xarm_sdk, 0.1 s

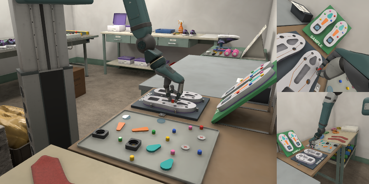R 599 269 61, 0 0 -100, 90 43 0, 0, tips 15 36 125, 16 58 126, 6 44 67. Camera 1171 -352 388, -74 58 -34, 62 79 0
arm.set_servo_cartesian([598.6, 269.2, 61.4, -179.9, 0.2, 115.3])
arm.set_gripper_position(1)
arm.move_thumb(14.9, 35.9, 124.8)
arm.move_index(15.7, 58.2, 125.9)
arm.move_middle(6.3, 43.9, 66.6)

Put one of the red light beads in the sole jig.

arm.set_servo_cartesian([595.8, 325.2, 62.0, -179.9, 0.2, 119.8])
arm.set_gripper_position(0)
arm.move_thumb(15.6, 43.7, 122.8)
arm.move_index(16.7, 50.9, 123.8)
arm.move_middle(6.2, 43.8, 67.0)
